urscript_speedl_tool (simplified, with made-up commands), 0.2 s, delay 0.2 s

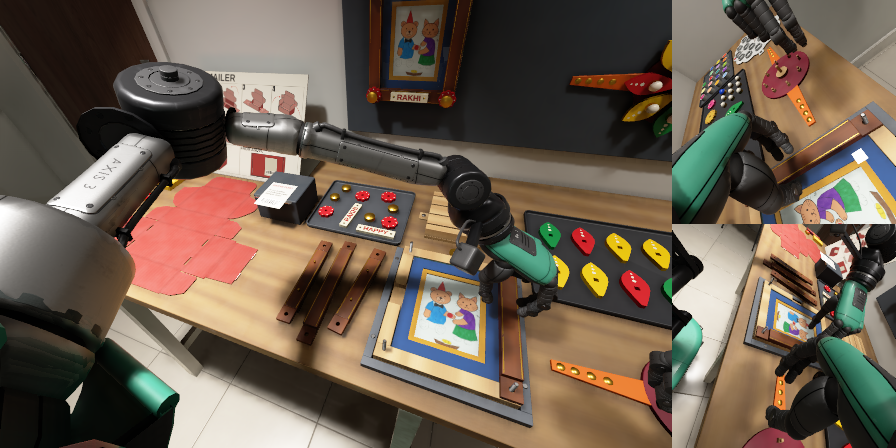R 344 361 86, 0 100 0, -77 0 64, 35, tips 15 22 124, 24 72 125, 7 72 125, -10 40 66, -21 39 60. L 232 405 249, 2 100 1, -93 1 36, 32, tips 15 -23 124, 24 -70 125, 6 -70 126, -10 -42 58, -22 -41 52. Base. Head 30 35. Camera 480, -5 67 74, 100 8 0

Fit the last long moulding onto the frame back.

right: speedl(in_tool([0.000, 0.000, 0.000, 0.00, 0.00, 0.00]), a=5)
right: rq_move(161)
right: set_thumb([0.000, 0.000, 0.000])
right: set_index([0.000, 0.000, 0.000])
right: set_middle([0.000, 0.000, 0.000])
right: set_ring([0.000, 0.000, 0.000])
right: set_little([0.000, 0.000, 0.000])
left: speedl(in_tool([0.010, 0.268, -0.003, -0.02, 0.03, 0.04]), a=5)
left: rq_move(163)
left: set_thumb([0.000, 0.000, 0.000])
left: set_index([0.000, 0.000, 0.000])
left: set_middle([0.000, 0.000, 0.000])
left: set_ring([0.000, 0.000, 0.000])
left: set_little([0.000, 0.000, 0.000])
set_base([0.000, 0.000, 0.00])
set_head([0.00, 0.00])
